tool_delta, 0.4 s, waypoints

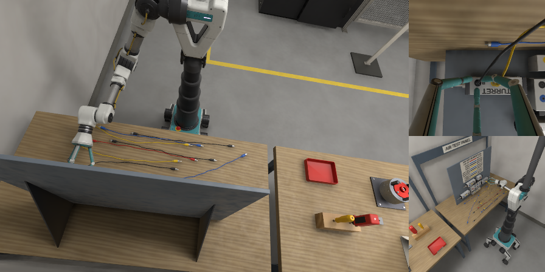R -433 1051 276, -9 29 -95, 85 -48 -23, 26, tips 0 -20 200, 15 9 199, -18 11 200. Base. Camera 1964, 12 89 44, 99 -13 0

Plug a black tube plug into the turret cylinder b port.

R502499498497495500501t500500500i503502501m502499500 B500500500
